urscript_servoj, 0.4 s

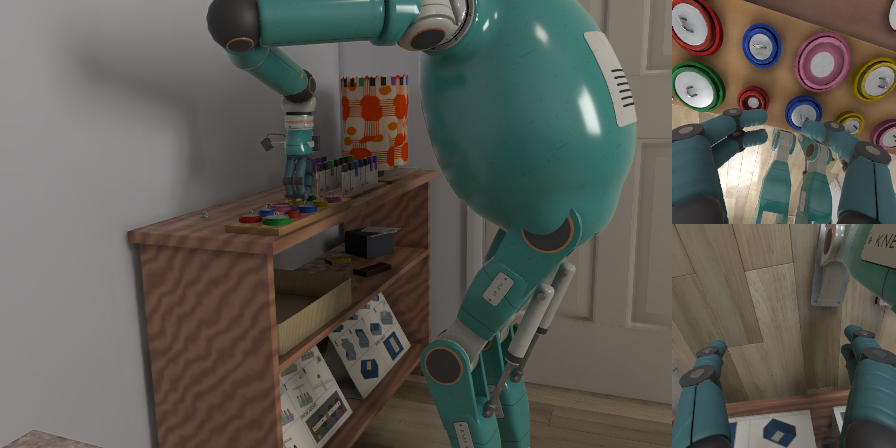R joints 12 6 -17 35 4 -24 -74, 108 -233 265, 0 1 -100, -3 100 1, 126, tips 0 -75 146, 12 74 147, -12 74 147. L joints 87 75 -85 132 -107 71 9, 361 216 767, 0 0 -100, 34 -94 0, 34, tips 0 27 132, 12 -24 131, -12 -24 131. Torso joints 417. Base. Camera -443 1325 995, 53 -82 -20, -84 -54 -3
servoj([0.2062, 0.0996, -0.3036, 0.6162, 0.0710, -0.4133, -1.2895]) # right
rq_move(0) # right
set_thumb([0.000, -0.075, 0.146]) # right
set_index([0.012, 0.074, 0.147]) # right
set_middle([-0.012, 0.074, 0.147]) # right
servoj([1.5185, 1.3073, -1.4826, 2.2954, -1.8713, 1.2425, 0.1614]) # left
rq_move(187) # left
set_thumb([0.000, 0.027, 0.132]) # left
set_index([0.012, -0.024, 0.131]) # left
set_middle([-0.012, -0.024, 0.131]) # left
set_torso([0.417])
set_base([0.000, 0.000, 0.0000])

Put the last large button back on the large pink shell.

servoj([0.2078, 0.0992, -0.3038, 0.6122, 0.0721, -0.4116, -1.2901]) # right
servoj([1.5546, 1.2763, -1.4589, 2.2461, -1.8147, 1.2687, 0.1360]) # left
rq_move(171) # left
set_thumb([0.000, 0.030, 0.129]) # left
set_index([0.012, -0.028, 0.131]) # left
set_middle([-0.012, -0.028, 0.131]) # left
set_base([0.000, 0.000, -0.0001])
